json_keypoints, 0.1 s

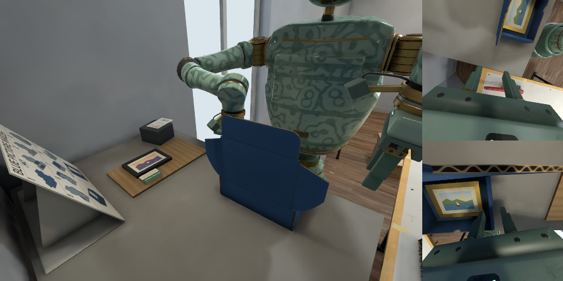R 443 -118 113, 1 0 -100, 14 -99 0, 33. L 525 224 240, -1 -17 -99, -100 1 1, 45. Base. Camera 915 194 474, -67 -57 -48, -62 78 -5
{"right": {"points": [442.2, -118.3, 233.3, 439.2, -91.9, 113.3, 446.4, -144.7, 113.4]}, "left": {"points": [525.8, 244.9, 358.6, 492.0, 224.8, 240.6, 557.2, 223.8, 240.1]}, "base": [0.0, 0.0, 0.000]}

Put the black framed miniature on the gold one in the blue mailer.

{"right": {"points": [436.6, -164.4, 235.8, 428.6, -139.5, 115.7, 444.0, -190.6, 116.0]}, "left": {"points": [525.7, 244.6, 358.6, 491.9, 224.6, 240.6, 557.1, 223.6, 240.2]}, "base": [-0.1, -0.1, 0.000]}
